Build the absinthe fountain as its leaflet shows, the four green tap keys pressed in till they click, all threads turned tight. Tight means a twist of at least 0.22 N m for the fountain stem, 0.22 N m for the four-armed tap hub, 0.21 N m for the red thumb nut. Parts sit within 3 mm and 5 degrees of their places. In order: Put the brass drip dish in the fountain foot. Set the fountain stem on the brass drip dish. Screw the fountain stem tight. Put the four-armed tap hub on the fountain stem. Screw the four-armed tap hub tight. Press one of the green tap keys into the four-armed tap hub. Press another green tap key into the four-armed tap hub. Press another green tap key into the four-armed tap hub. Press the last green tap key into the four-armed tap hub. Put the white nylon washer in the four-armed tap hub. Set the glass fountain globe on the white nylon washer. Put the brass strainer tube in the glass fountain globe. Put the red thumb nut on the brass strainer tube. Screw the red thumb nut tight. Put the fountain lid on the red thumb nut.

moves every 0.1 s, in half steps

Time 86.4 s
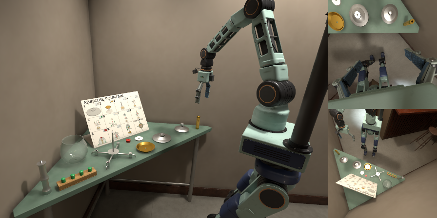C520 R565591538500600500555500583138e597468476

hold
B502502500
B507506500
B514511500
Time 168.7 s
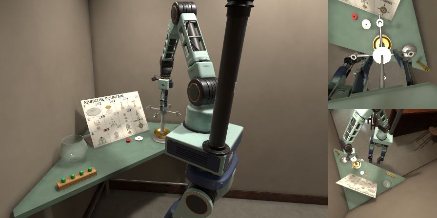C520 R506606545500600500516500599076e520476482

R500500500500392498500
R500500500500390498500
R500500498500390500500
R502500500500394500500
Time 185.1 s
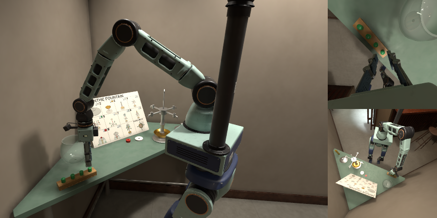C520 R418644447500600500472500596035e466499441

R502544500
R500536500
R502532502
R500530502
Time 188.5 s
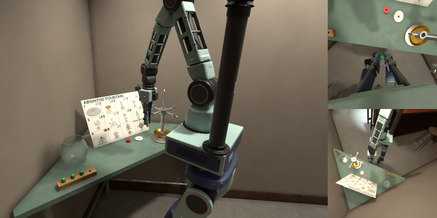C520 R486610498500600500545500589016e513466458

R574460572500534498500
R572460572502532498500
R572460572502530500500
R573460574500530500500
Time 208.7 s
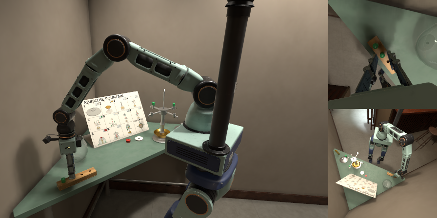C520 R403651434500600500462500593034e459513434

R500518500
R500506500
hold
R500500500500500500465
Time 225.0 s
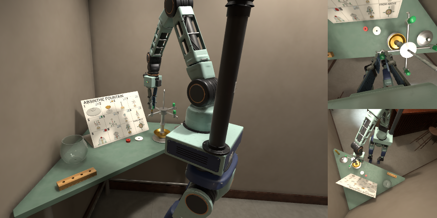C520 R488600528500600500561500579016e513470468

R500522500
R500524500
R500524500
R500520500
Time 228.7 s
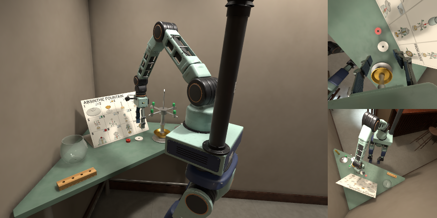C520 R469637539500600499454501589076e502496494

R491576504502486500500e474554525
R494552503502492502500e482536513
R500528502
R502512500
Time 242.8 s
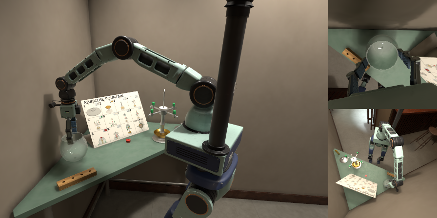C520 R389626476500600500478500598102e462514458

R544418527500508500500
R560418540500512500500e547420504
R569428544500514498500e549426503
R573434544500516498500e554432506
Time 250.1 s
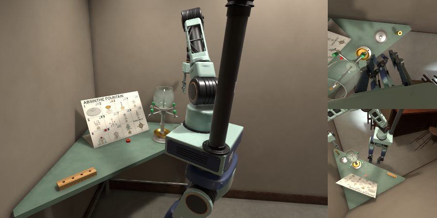C520 R547585571500600499596500528048e531483494

R560582540502518500500
R560580540502518500500
R560580538502518500500e520566553
R560580540502518500500e524572551
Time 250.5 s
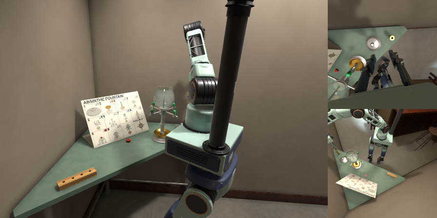C520 R562604580499600499599501513048e537496506

R558582540502518500500
R556580539502518500500
R544570529502514500500
R528554519502508500500
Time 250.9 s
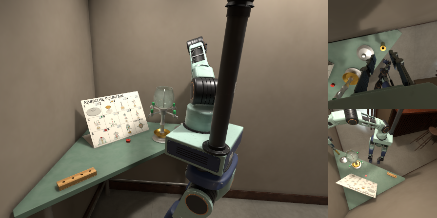C520 R574622588499600499600501500048e544513516

R512532510
R503516506
R498506502502500498500
R500502500
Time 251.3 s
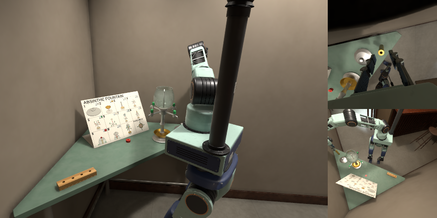C520 R576626589500600500600500499048e545517517

hold
hold
hold
R494518499
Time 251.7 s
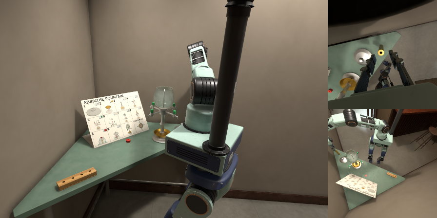C520 R576627589500600500600500499048e545517517

R489536498
R492544499
R498536500
R502534500
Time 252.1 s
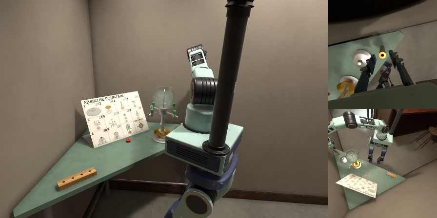C520 R575635589500600500600500499048e545521519

R500532500
R500520500
hold
hold
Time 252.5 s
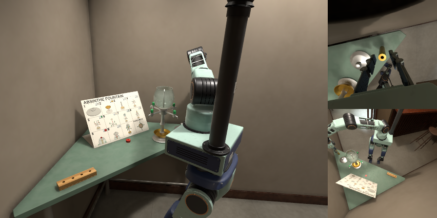C520 R575639589500600500600500499048e545524519

R500500500500500502460
R500500500500500502460
R500500500500500500460
R498500500500500500464
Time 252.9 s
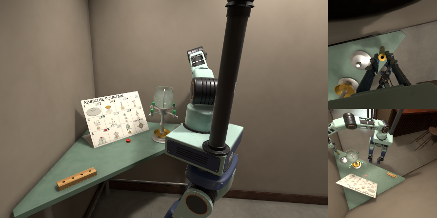C520 R575639589500600500600500499024e546524519

hold
R500500500
hold
hold
R500478500
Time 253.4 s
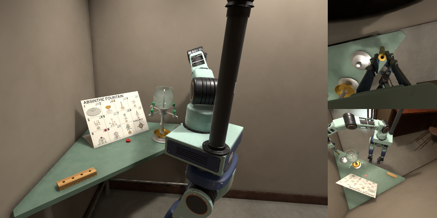C520 R575638589499600500600501499024e546524519

R498454498
R488428492502494500500
R474414480500488498500
R461406475498484498500
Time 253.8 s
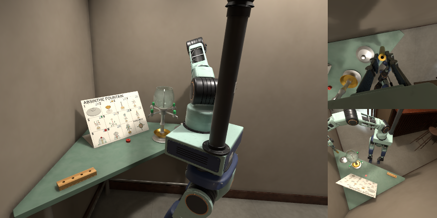C520 R572625587500600501600500503024e543512515

R456408469498482500500
R455414468498480500500
R453412468498478500500
R453414468498480500500
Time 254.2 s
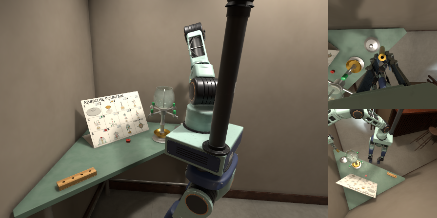C520 R562606581500600501598500518024e537496506

R451412468498480500500
R453412468498478500500
R453412468498478500500
R452414470498480500500
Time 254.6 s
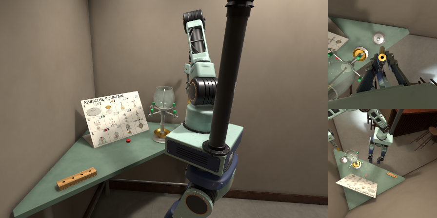C520 R550584573500600501594500535024e533483494

R454414470498480500500
R453412468500480500500
R451412468500478500500
R451414468498478500500
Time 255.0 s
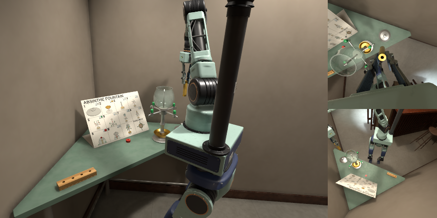C520 R540565566500600501587499550024e531474482

R454416470498478500500
R451418466498476500500
R446420463498472500500
R435438457500468500500
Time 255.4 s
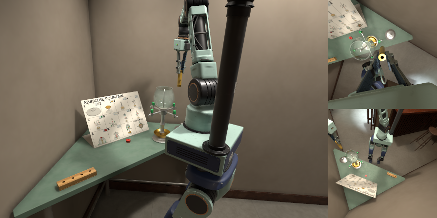C520 R529548559500600501575500566024e530468472

R426458453500464500500
R417476446498458500500
R419492446498458500500
R435508457498466500500
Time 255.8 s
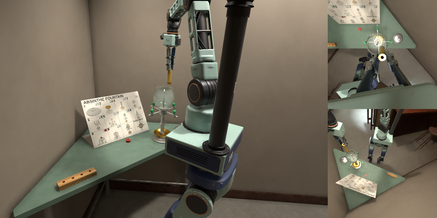C520 R511544548500600500552500585024e529464463

R456516469500476500500
R475516486
R491510496498496502500
R500506500
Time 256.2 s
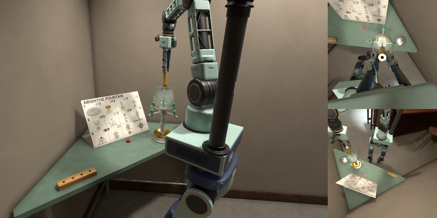C520 R507547545500600500545500589024e529464461

R502502500500500500500
R500500500
hold
hold
hold
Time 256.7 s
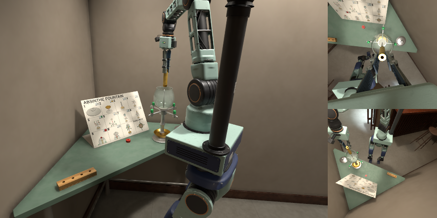C520 R507547545500600500545500589024e529464461

R498514500
R494528501
R496532501
R498526500
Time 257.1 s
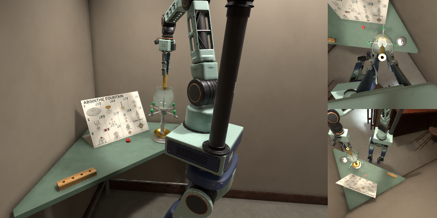C520 R506551545500600500545500589024e528464462

R500514500
hold
R500500500
hold
R500504500
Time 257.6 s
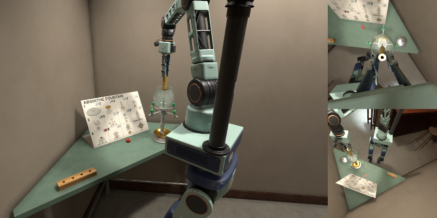C520 R506553545500600500545500589024e528464462

R500530500
R500560500
R500572502
R500572502
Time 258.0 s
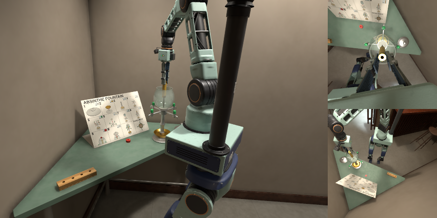C520 R506566545500600500545500589024e527466465

R500572500
R500570500e481510520
R500548500
R500528500
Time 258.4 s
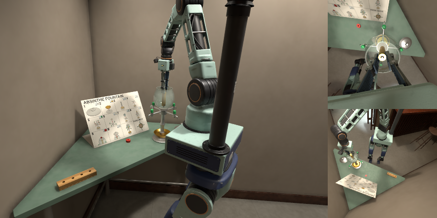C520 R506579545500600500545500589024e523468469

R500516500
R500514500
R500510500
hold
hold
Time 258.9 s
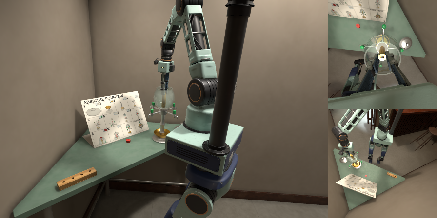C520 R506581545500600500545500589024e523468470

R500506500500500500513
hold
hold
hold
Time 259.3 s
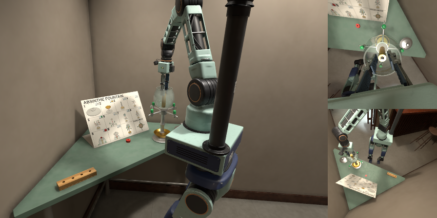C520 R506582545500600500545500589036e523468470

hold
hold
R500474500
R500430500
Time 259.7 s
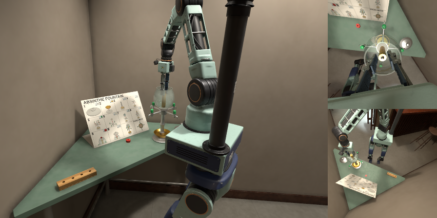C520 R506580545500600500545500589037e523468469

R485414495500488500503
R459430487500466500500
R436460483500448498506
R421480480500438498500
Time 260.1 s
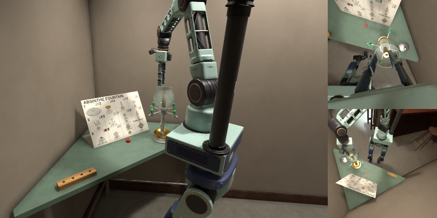C520 R498565543500600501524499597044e525465464

R421504478500436500506
R425528479500438500500
R434554482500446500500
R445576486500456500500
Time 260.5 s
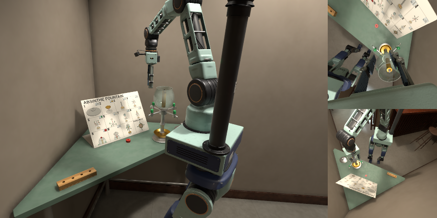C520 R482570539500600500479500598050e520467467

R453588488500462500500
R453592488500464502500
R455592488500464502500
R457590488500466500500
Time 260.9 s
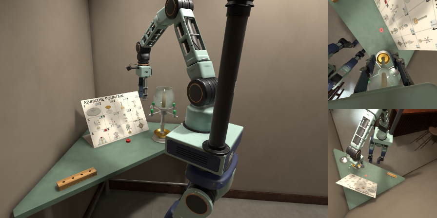C520 R473587537500600500456500590050e513473474

R455590488500466500500
R453590488500464502500
R457590488502466502500
R464592490502472502500
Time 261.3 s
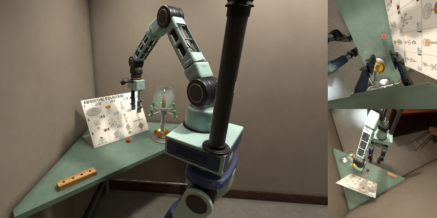C520 R462609534501600500431501573050e505483482

R466596490500474502500
R468596492500474502500
R468596492502474502500
R468594490502476500500
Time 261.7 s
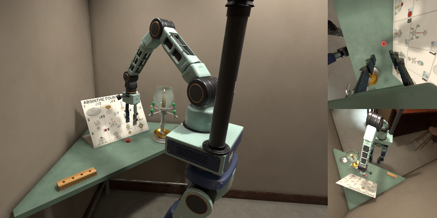C520 R455630532500600500418500558050e497495490

R472586493500478500500
R480570493500486502500
R489546498502492502500
R496524499
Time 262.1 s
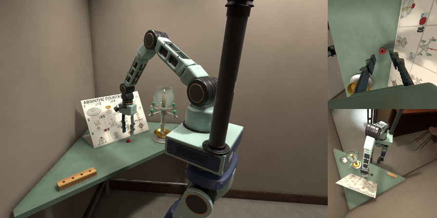C520 R451646531500600500412500548050e491507495

R500510500
hold
R500502500
hold
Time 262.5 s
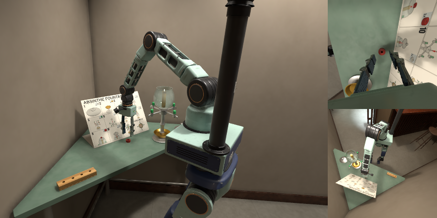C520 R450647531500600500412500547050e490508495

R500500500
hold
hold
R502528500
R504556499e483540509
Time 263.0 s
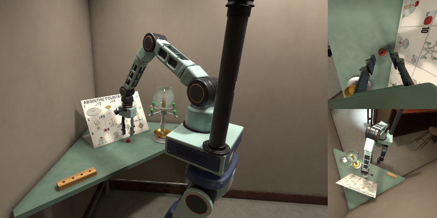C520 R451651530500600500412500547050e490509495

R502562500e481544510
R500548500e487536508
R500526500e493520505
Re498506502
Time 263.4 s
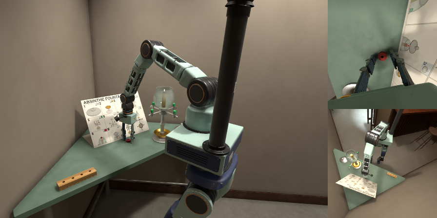C520 R451660531500600500412500547050e487517497

R500500500
R500500498500500500460
R500500500500500500460
R500500500500500500460
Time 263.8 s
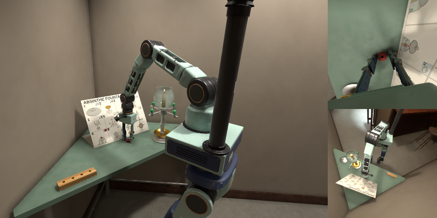C520 R451660531500600500412500547041e487517497

R500500500500500500460
hold
hold
hold
hold
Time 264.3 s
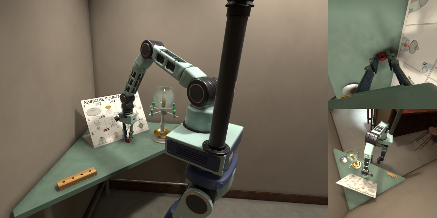C520 R451660531500600500412500547029e487517497

R500478500
R502454500
R509426502
R519410505498498500500
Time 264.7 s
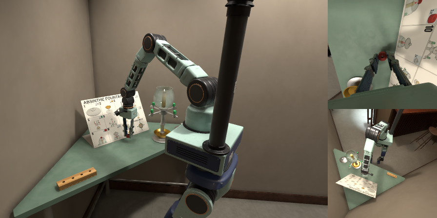C520 R452648531500600501412499547029e490509496

R528398507498494500500
R534398506
R536402506498494498500e544432472
R534402508498494498500e543436470
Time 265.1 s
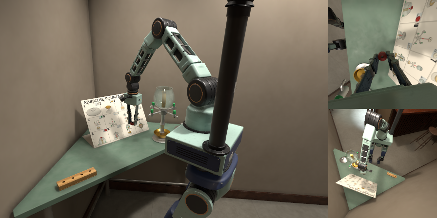C520 R459626532499600500410499543029e500493491

R534400508500494498500e547440469
R536400508500494498500
R536402506
R534400506498496498500
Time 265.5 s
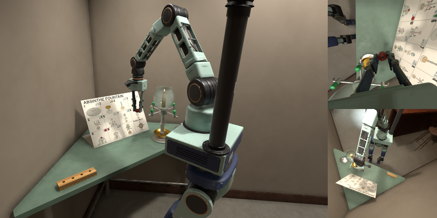C520 R467605533500600501408500540029e511480483

R534400506498494500500
R532402508500494500500
R534402508500494498500
R534400508498494498500
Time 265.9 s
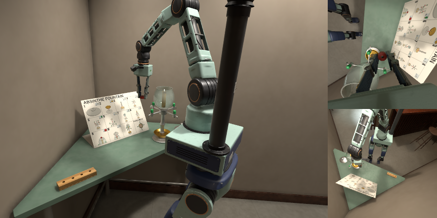C520 R474583535500600501407500536029e520471474

R534402508498494500500
R538410507500494500500
R557428512500492498500
R581458518500490498500
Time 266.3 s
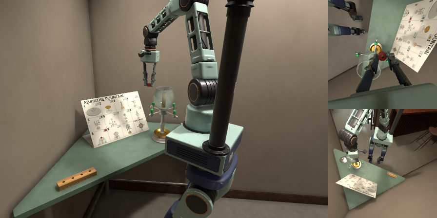C520 R485565537500600501405500530029e527466467

R596484523498488500500
R597502521498488500500
R578514516500490498500
R553520511502494498500
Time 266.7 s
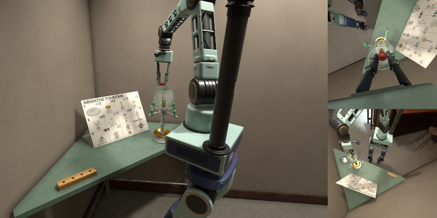C520 R502565540499600499403499523029e534464465

R527520505
R509514502
hold
R498502500
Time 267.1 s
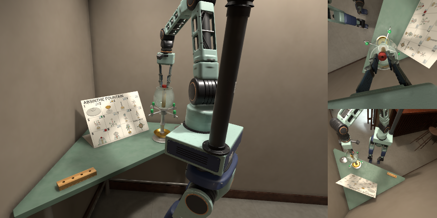C520 R505569541500600500402500522029e534464465

R500500500
hold
hold
R501506518
R502510532
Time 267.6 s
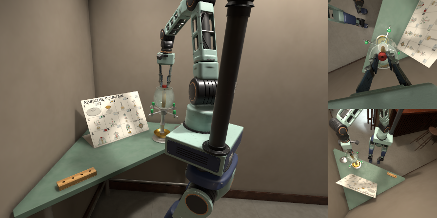C520 R506569543500600500402500522029e534465466

R503514526
R501514508
R500514498
R500514498
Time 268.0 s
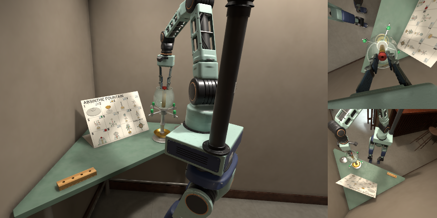C520 R506572545500600500402500522029e534467470

R500516500
R500516502
hold
R500504502
hold
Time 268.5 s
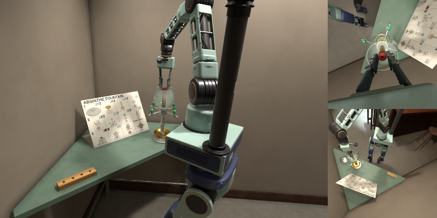C520 R506574545500600500402500522029e533467471

hold
R500504502500544500500
R500504500500588500500
R500504500500602500500
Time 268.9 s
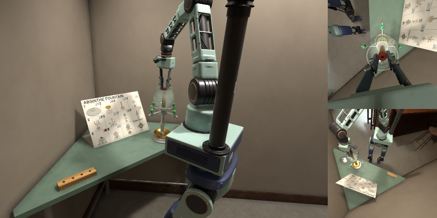C520 R506574545500600500420500560029e532467470

R500504500498604500500
R500504500498604500500
R502502500500606500500
R502502500500606500500
